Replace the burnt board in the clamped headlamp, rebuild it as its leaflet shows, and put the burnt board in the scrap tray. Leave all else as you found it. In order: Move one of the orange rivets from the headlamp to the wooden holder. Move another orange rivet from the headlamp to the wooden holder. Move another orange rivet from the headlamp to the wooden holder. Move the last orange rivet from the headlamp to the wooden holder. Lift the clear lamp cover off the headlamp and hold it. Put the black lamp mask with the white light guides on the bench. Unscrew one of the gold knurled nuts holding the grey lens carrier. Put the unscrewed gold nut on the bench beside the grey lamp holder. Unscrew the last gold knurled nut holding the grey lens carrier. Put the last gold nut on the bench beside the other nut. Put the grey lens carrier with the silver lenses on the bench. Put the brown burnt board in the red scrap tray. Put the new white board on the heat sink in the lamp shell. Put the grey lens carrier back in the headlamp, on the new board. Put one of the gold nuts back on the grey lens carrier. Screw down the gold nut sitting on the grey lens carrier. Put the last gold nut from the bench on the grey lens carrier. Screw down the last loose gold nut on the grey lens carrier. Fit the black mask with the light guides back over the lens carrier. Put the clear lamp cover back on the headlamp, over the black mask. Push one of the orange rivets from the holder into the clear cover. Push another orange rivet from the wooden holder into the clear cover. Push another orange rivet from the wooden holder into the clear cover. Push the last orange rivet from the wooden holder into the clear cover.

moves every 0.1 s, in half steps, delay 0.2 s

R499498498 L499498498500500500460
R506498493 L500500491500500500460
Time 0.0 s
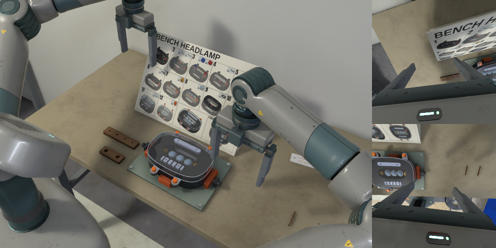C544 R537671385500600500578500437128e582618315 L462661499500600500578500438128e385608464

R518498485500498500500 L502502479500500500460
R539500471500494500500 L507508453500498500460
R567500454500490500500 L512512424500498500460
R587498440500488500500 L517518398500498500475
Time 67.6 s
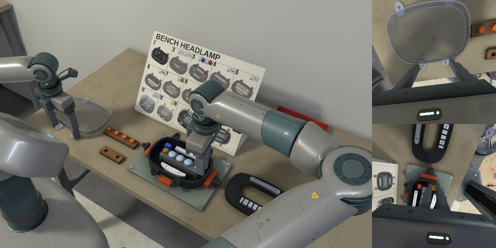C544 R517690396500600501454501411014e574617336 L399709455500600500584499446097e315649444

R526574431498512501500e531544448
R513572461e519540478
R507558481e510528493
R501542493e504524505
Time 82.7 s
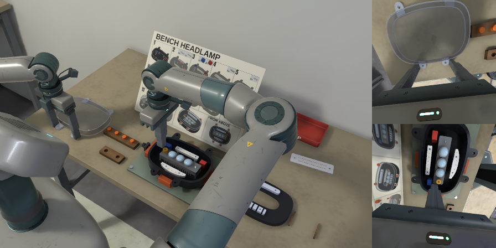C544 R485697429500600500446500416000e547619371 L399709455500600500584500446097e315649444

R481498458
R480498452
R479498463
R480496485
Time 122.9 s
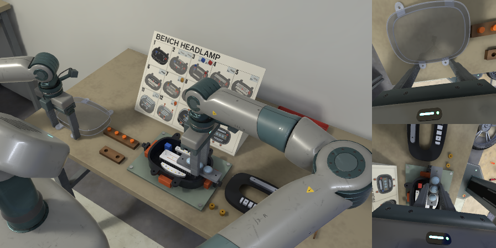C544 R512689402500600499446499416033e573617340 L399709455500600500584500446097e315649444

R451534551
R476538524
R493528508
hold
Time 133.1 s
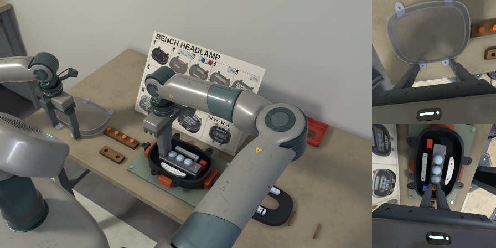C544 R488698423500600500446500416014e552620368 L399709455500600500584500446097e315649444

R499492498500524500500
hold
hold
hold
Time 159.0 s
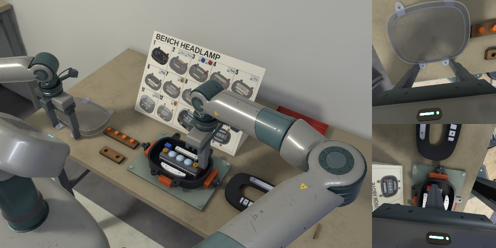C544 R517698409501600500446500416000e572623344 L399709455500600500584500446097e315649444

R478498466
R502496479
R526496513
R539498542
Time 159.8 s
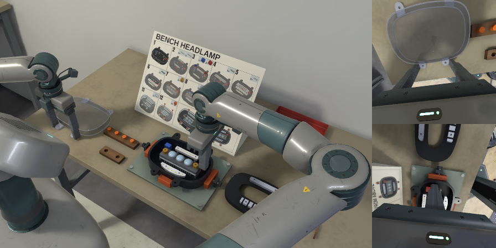C544 R518698408499600500446500416000e573623343 L399709455500600500584500446097e315649444

R470498463
R464498459e498490496
R477498464
R499496478
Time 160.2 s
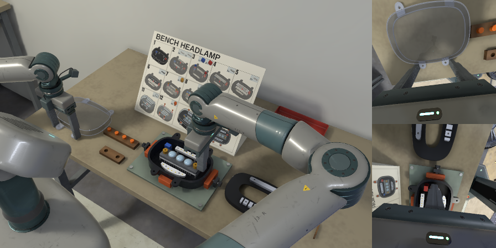C544 R516698405501600500446501416000e573623343 L399709455500600500584500446097e315649444

R526496513
R541498541
R527500545
R502500528
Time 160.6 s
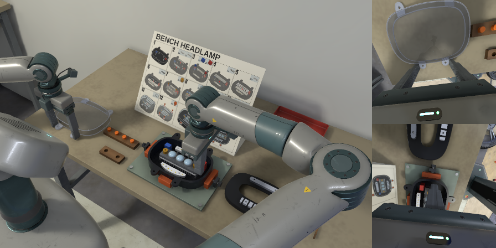C544 R515697404500600500446500416000e573622342 L399709455500600500584500446097e315649444

R482498499
R476498476
R470498463
R464498459
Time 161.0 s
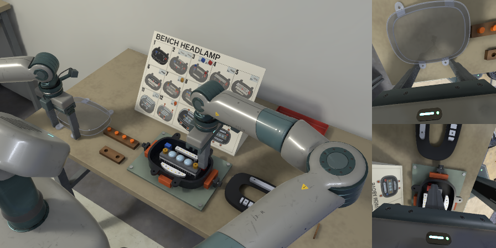C544 R517698408500600500446500416000e572623344 L399709455500600500584500446097e315649444

R477498464
R500498480e508496483
R526498513
R541498541
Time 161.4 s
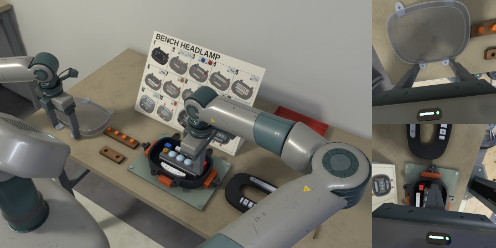C544 R514698403501600500446501416000e573622343 L399709455500600500584500446097e315649444

R526498543
R502498528
R482498499
R477498478
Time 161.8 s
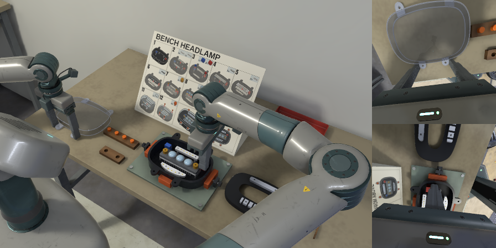C544 R518698408499600500446500416000e573623343 L399709455500600500584500446097e315649444

R470498463
R465498461
R478498466
R500496480
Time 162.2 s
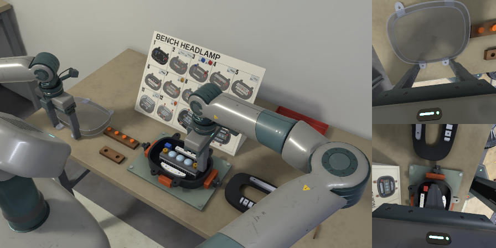C544 R516698406501600500446501416000e573622343 L399709455500600500584500446097e315649444

R525496511
R540498539
R527500545
R502500528
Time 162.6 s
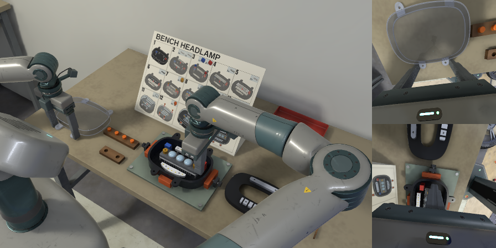C544 R515697404500600500446500416000e573622342 L399709455500600500584499446097e315649444

R482500499e489492514
R476498476
R470498463
R464498459
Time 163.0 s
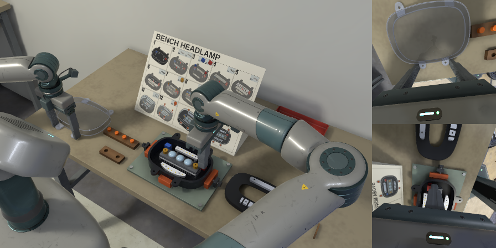C544 R517698409500600500446500416000e572623344 L399709455500600500584500446097e315649444

R478496466
R502496479
R526496513
R541498541
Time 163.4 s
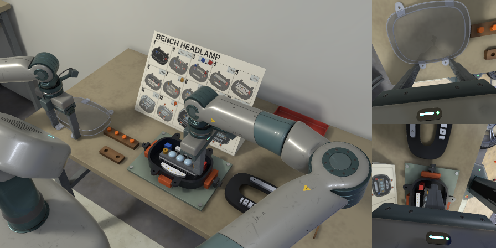C544 R513698403501600500446501416000e573621343 L399709455500600500584500446097e315649444

R527500545
R502500528
R482500499
R476498476
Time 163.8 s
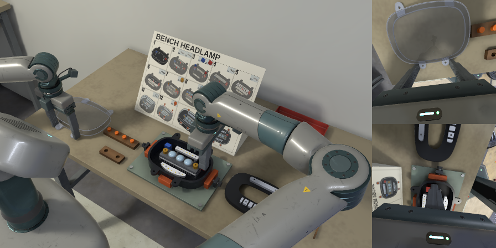C544 R518697408499600500446500416000e573623343 L399709455500600500584500446097e315649444

R470498463
R464498459
R478498466e501494493
R499498478
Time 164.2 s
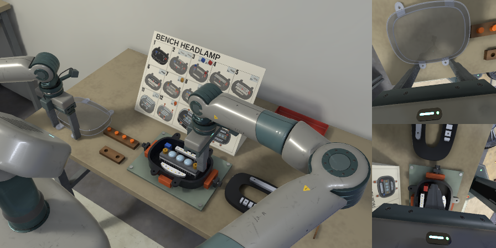C544 R516698405501600500446501416000e573623343 L399709455500600500584500446097e315649444

R526498513
R541498541
R527498545
R502498528
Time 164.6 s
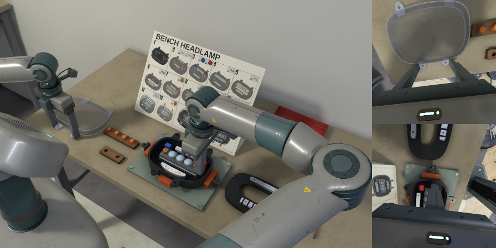C544 R515697404500600500446500416000e573622342 L398709455500600500584499446097e315649444

R482498499
R476498476
R470498463
R465498461
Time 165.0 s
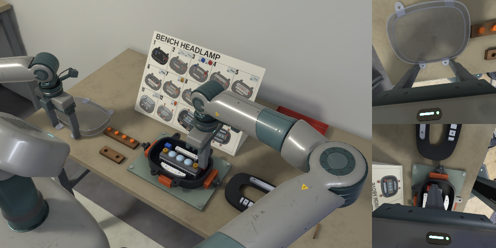C544 R517698408500600500446500416000e572623344 L399709455500600500584500446097e315649444

R477498464
R499498478e508498483
R525498511
R541498541
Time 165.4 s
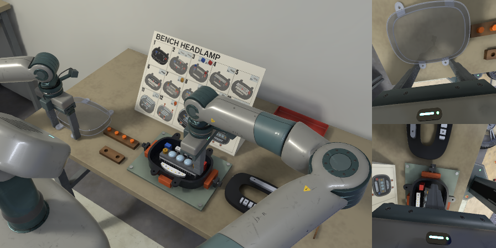C544 R513698403501600500446501416000e573622343 L399709455500600500584500446097e315649444

R537498542
hold
hold
R500498500
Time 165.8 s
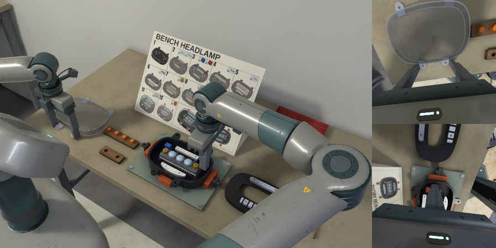C544 R519698408499600500446500416000e573623342 L399709455500600500584500446097e315649444

hold
hold
R491500500
R481498498
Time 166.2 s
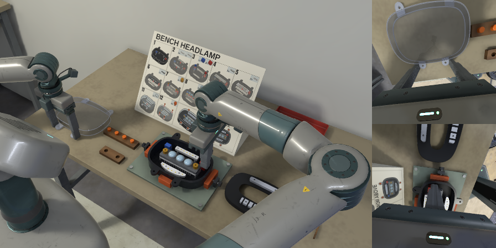C544 R519697409500600500446500416000e573623343 L399709455500600500584500446097e315649444

R474498487
R475498474
R470498463
R465498461
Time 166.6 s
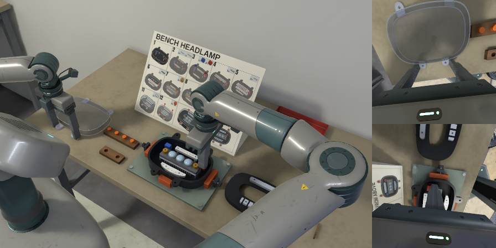C544 R517698409500600500446501416000e572623344 L399709455500600500584500446097e315649444

R478498466
R502498479
R526498513
R541498541e499508507
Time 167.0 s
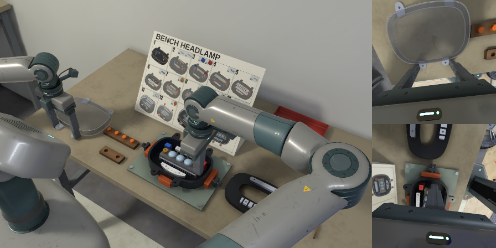C544 R513698403501600500446501416000e573622343 L399709455500600500584500446097e315649444

R527498545
R502498528
R482498499
R476498476
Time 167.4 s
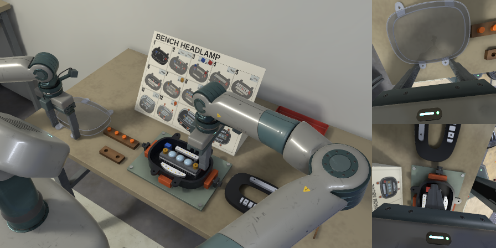C544 R518697408500600500446500416000e573623343 L399709455500600500584500446097e315649444

R470498463
R464498459
R478498466
R499498478
